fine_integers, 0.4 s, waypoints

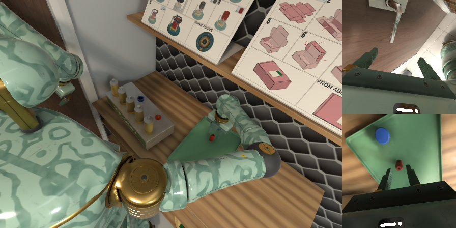R 514 -405 64, -1 0 -100, -47 -88 0, 38. L 309 251 283, 2 67 -74, -25 -72 -65, 110. Base. Camera -32 -308 772, 63 15 -76, 32 -94 8
51422,-40548,6357,-30471,7627,171,3843,30928,25074,28301,-23892,3170,888,11000,0,0,0

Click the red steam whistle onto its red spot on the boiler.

51592,-40535,3109,-30477,7613,145,3843,30957,25074,28292,-23892,3171,892,11000,-5,5,1
